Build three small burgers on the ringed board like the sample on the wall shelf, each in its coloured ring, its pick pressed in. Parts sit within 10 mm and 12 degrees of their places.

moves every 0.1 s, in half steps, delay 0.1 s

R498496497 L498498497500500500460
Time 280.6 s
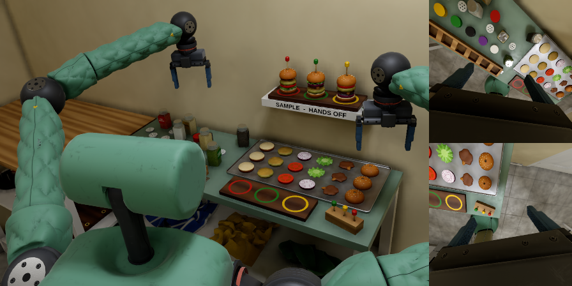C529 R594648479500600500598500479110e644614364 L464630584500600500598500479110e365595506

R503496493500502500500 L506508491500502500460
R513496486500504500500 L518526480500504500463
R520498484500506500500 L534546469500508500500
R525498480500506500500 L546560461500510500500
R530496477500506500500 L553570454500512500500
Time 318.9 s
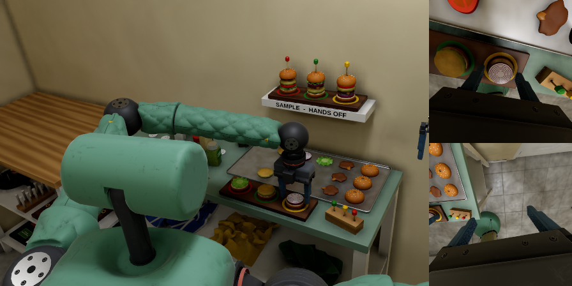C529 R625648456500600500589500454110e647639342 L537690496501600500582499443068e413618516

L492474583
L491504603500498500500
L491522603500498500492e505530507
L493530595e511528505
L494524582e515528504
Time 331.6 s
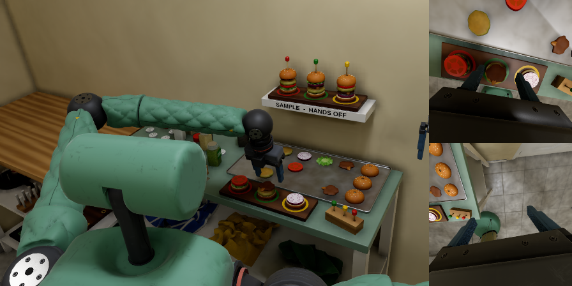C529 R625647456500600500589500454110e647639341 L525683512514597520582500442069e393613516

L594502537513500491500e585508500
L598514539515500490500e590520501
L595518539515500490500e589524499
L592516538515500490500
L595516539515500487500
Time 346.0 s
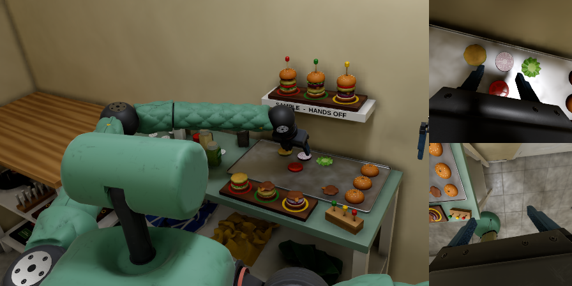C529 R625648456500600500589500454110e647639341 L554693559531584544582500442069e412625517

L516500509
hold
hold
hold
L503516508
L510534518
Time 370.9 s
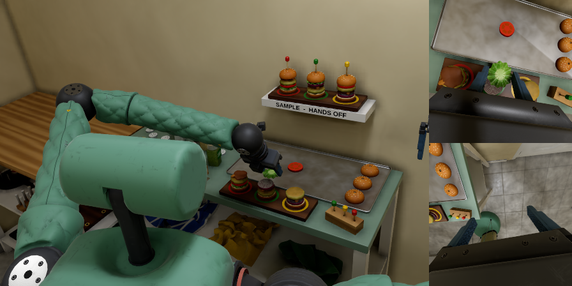C529 R625648456500600500589500454110e647639341 L520681511532584544582499442050e382604512

L486510490
hold
hold
hold
L498498497
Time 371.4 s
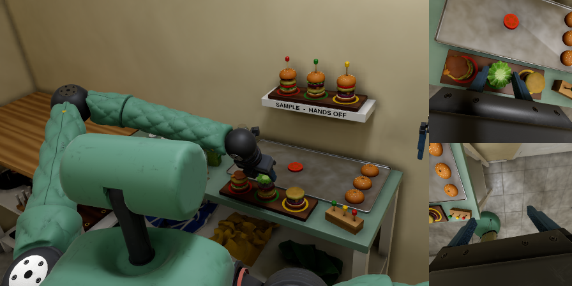C529 R625648456500600500589500454110e647639341 L518683510532584544582499442050e381605512

hold
L498500497
hold
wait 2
L499506498
L500514500
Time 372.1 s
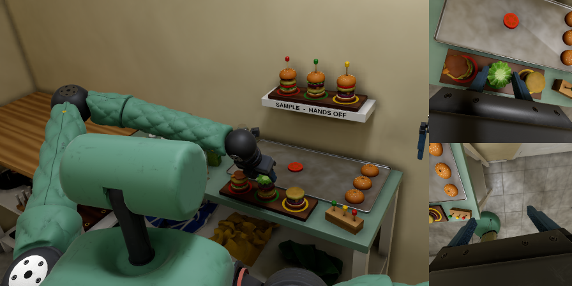C529 R625648456500600500589500454110e647639341 L518684509532584544582499442050e381605513

L500516500
L497508499501500502518
hold
hold
hold
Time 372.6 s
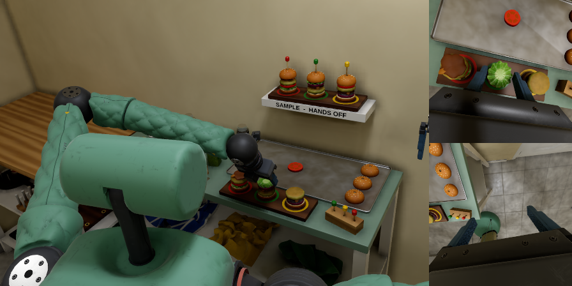C529 R625648456500600500589500454110e647639341 L518686509531584545582500442068e382606513

L497498499
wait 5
L499496498
hold
L497496499
hold
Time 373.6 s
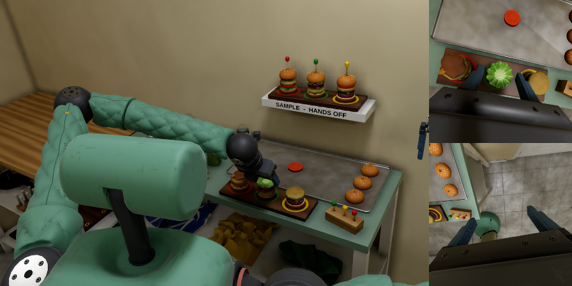C529 R625648456500600500589500454110e647639341 L518686510531584545582500442068e382606513

hold
L503474505499498498500
L512456514497492499500
L526466533491482501500
L539492549486474505500
L542510554483470504500e572516509
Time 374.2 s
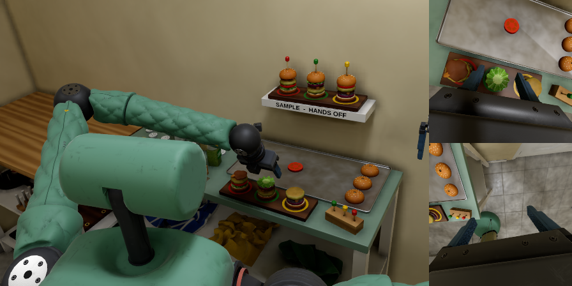C529 R625647456500600500589500454110e647639341 L522681515527586543587498450068e388605513

L539518549483468504492
L533518545485466503500
L531518542485466503500
L531516542485468503500
L534518542483470504500
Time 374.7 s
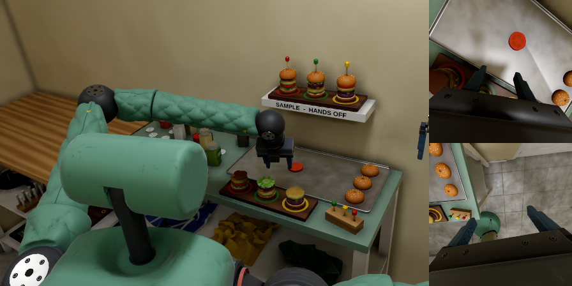C529 R625648456500600500589500454110e647639341 L532686527511593535597497478060e403610515

L538518544483468504500
L539520546485468503500
L537520547488472504500
L537520547488476504500
L531516537493484500500
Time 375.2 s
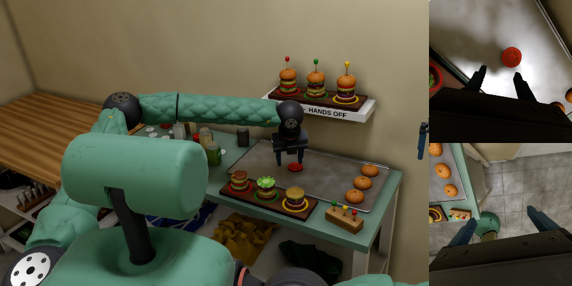C529 R625648456500600500589500454110e647639341 L543692540499597523600500505060e419618515

L520508525
L508500512
hold
L497496499500500500500
L497498499
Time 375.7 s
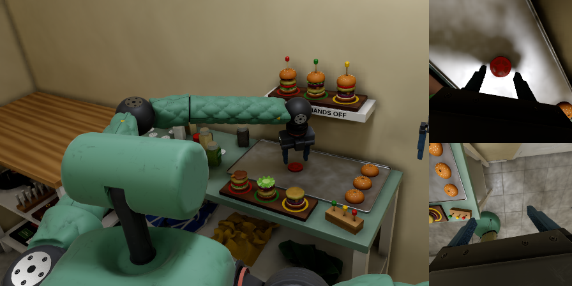C529 R625647456500600500589500454110e647639341 L547694545498598521599499510060e423620514

hold
hold
hold
L498514501
L499532506
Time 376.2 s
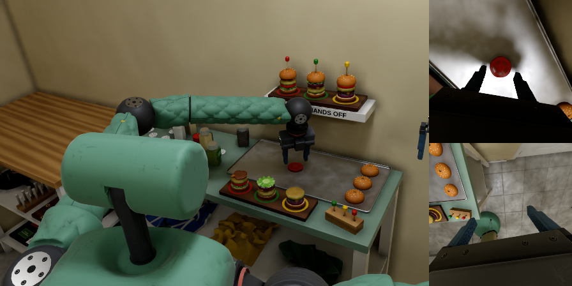C529 R625648456500600500589500454110e647639341 L547695545498598521599500510060e423621515

L497538507
L499526506
L498512501
hold
hold
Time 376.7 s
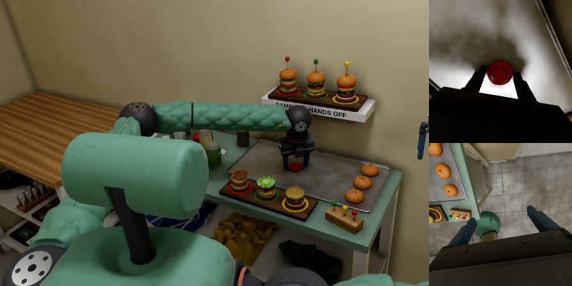C529 R625648456500600500589500454110e647639341 L547702547498598521599500510060e424625515

L496496498500500500497
L497496499500500500496
hold
hold
L498498497500500500497
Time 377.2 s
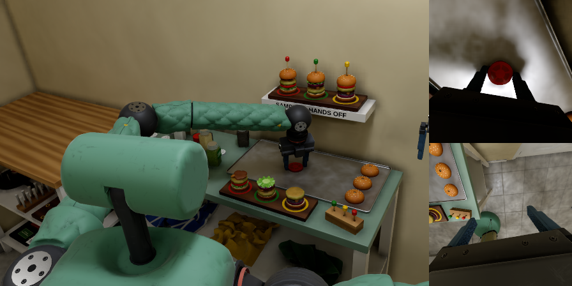C529 R625648456500600500589500454110e647639341 L547702547498598521599500510053e424625515

hold
L497496499500500500497
L497496499
hold
hold
hold
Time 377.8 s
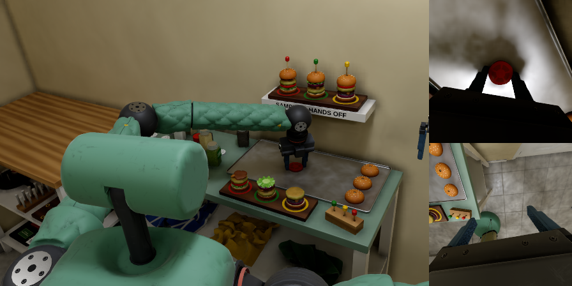C529 R625648456500600500589500454110e647639341 L547702547498598520599500510050e424625515

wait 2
L496474483500506500500e509490496
L492454464500512500500
L487446436502522499500
L483456415500532500500
L479464410500538500500
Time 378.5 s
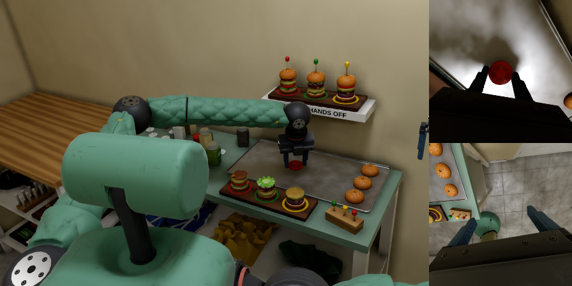C529 R625648456500600500589500454110e647639341 L545693535501598521600500495050e419618515

L481468413500538500500
L484470416500538500500
L485472415498540501500
L484472414498540501500
L482468410500538500500e491486497
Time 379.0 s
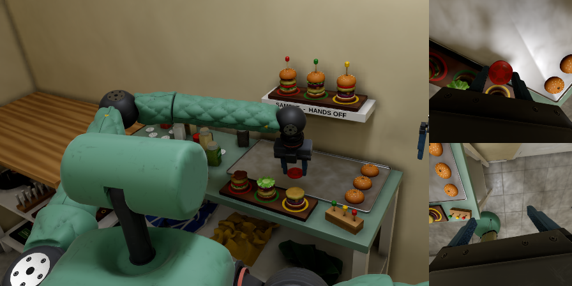C529 R625648456500600500589500454110e647639341 L540685510509598519590500457050e411613515

L480472412500534500500e495486496
L484478416498528501500e501492497
L487494439498516501500
L491508462500506500500
L495510482
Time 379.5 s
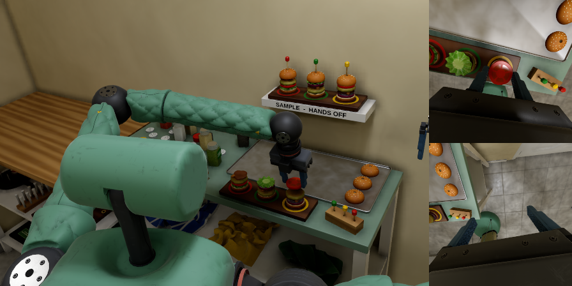C529 R625648456500600500589500454110e647639342 L537683495512598518582501442050e409610514

hold
hold
hold
L497506499497500499500
L497516499
L497516499
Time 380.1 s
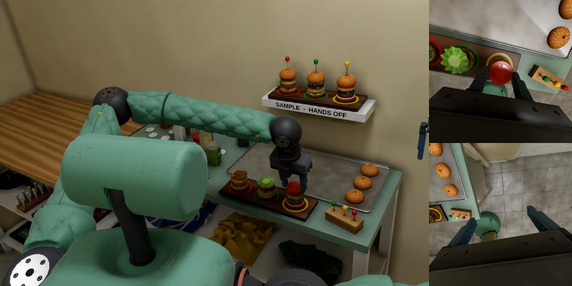C529 R625648456500600500589500454110e647639342 L537686494512598516582500442050e409611514

L499510498502500499518
L499502498
hold
hold
hold
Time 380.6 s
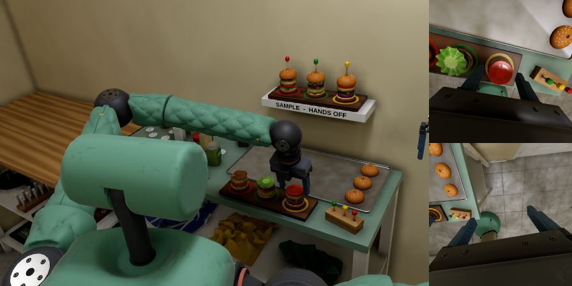C529 R625648456500600500589500454110e647639342 L537687494512598517582500442068e409612515

hold
L504470499498500501500
L516448499497500502500
L549456500495500503500
L582486502492500506500
L602514503488500508500
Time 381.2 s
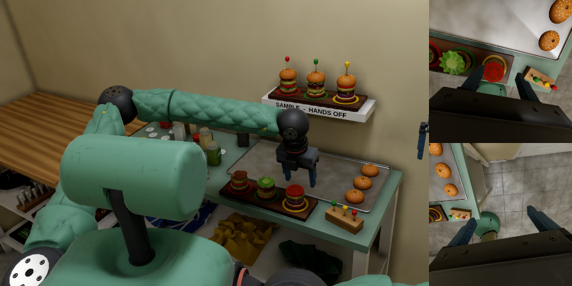C529 R625647456500600500589500454110e647639341 L547680495510599513582500442068e419611513

L603534504487500509500e621542482
L600542504487500509500
L594540503488500508500
L589538502492500506500
L579532502493500505500
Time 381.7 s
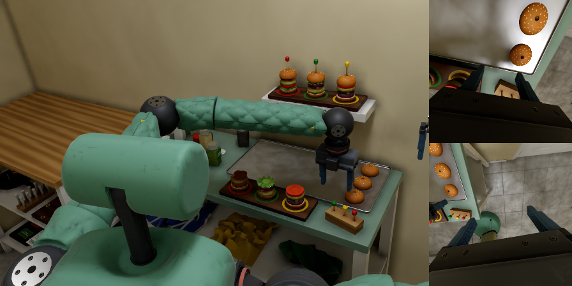C529 R625648456500600500589500455110e647639342 L574691496501600502582500442068e447622507

L557522502
L539514500
L517504500
hold
hold
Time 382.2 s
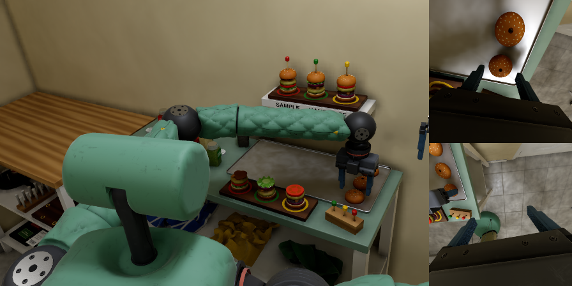C529 R625648456500600500589500454110e647639342 L583695496500600500582500442068e457626503

L497498499
hold
hold
L497514499
L498532501
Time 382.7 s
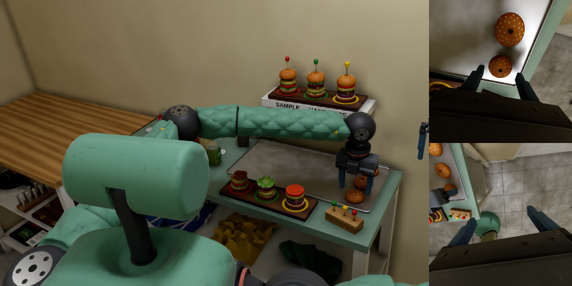C529 R625648456500600500589500454110e647639342 L583697496500600500582500442068e457626503

L497536499
L499526498
L499512498
hold
hold
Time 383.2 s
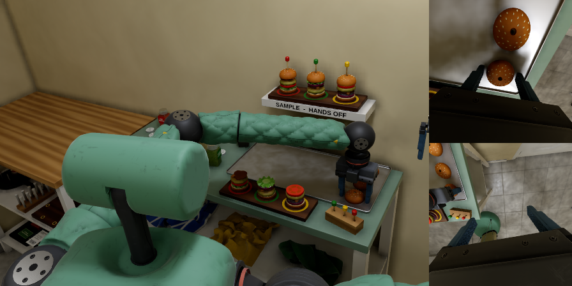C529 R625648456500600500589500454110e647639342 L584702497500600500582500442068e457630504

L496494498500500500476
hold
L497496499
hold
hold
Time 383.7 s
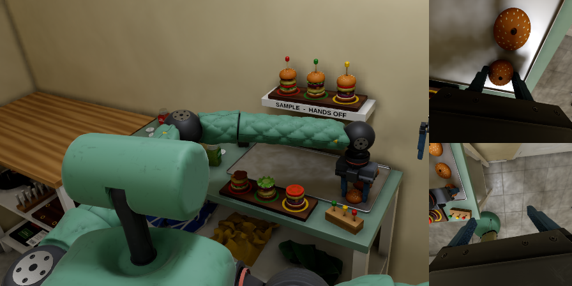C529 R625648456500600500589500454110e647639342 L583702497500600500582500442049e457630504

hold
hold
L494470499
L487440502500500500496
L466416507
L441418514
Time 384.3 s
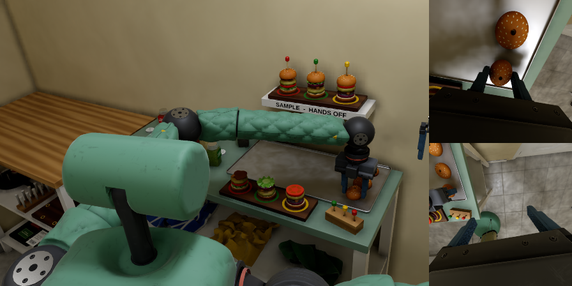C529 R625648456500600500589500454110e647639342 L582695497500600500582500442047e454625505

L417434524e435468523
L400462528e420482528
L389478533e407488530
L386486532
L388490531
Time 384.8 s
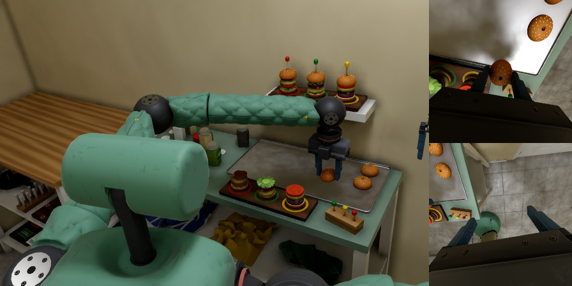C529 R625648456500600500589500454110e647639342 L556683505500600500582500442047e429617512

L390490530
L390490530
L386488532e400502513
L388488531e404500508
L388488531e406502504
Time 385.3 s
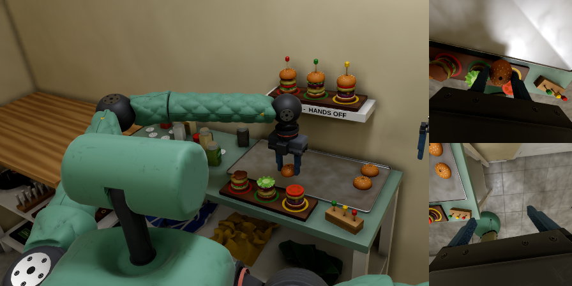C529 R625648456500600500589500454110e647639341 L530681513500600500582500442047e400616516

L390490530e408504500
L392490531e406508497
L402494527e416510495
L415500522e431514494
L443510515e457516498
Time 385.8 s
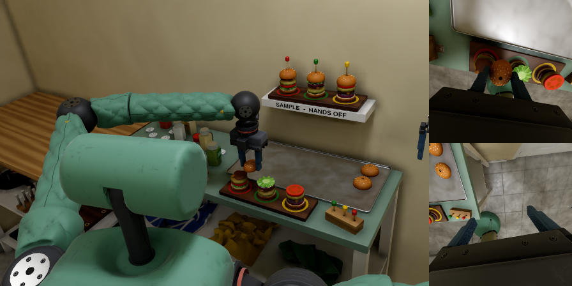C529 R625648456500600500589500454110e647640341 L503679521500600500582500442047e374616515

L465516509e481516501
L485512503
hold
hold
hold
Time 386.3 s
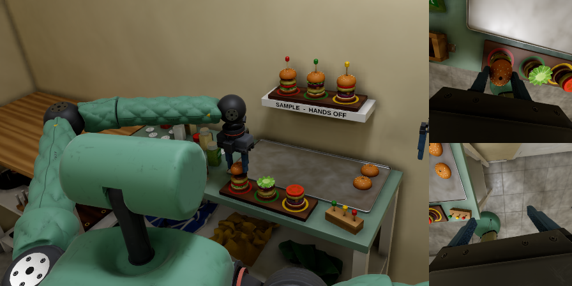C529 R625648456500600500589500454110e647640341 L496682523500600500582500442047e370618515

L498508497
L498516497
L499516498
L497508499499500498521
hold
